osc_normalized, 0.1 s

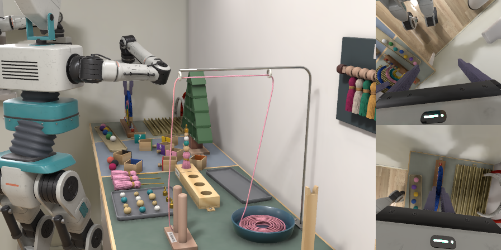R 533 -132 185, 23 16 -96, 57 -82 0, 15. L 420 180 289, 0 0 -100, 0 100 0, 128. Base. Camera -1427 -1182 548, 91 34 -23, 35 -94 0

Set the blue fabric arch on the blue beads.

[-0.002, 0.002, -0.007, 0.000, 0.000, 0.000, 0.86, 0.000, 0.000, 0.000, 0.000, 0.000, 0.000, -1.00, 0.000, 0.000, 0.000]
